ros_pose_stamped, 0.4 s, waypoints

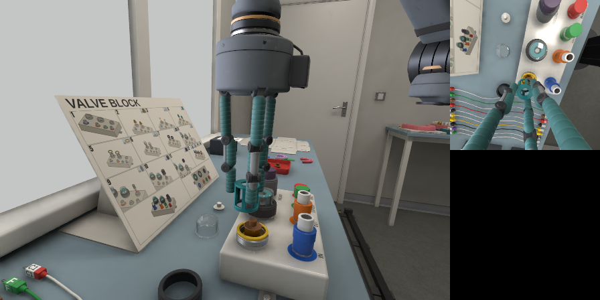R 550 228 142, -1 0 -100, -59 -81 1, 36. Camera 496 542 269, 27 -94 -22, -96 -28 3
pose: {position: {x: 0.5503, y: 0.2277, z: 0.1417}, orientation: {x: 0.951, y: -0.309, z: -0.003, w: 0.002}}
gripper: {position: 0.0359}

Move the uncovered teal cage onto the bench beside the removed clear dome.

pose: {position: {x: 0.6152, y: 0.2344, z: 0.0941}, orientation: {x: 0.951, y: -0.310, z: -0.003, w: 0.003}}
gripper: {position: 0.0299}
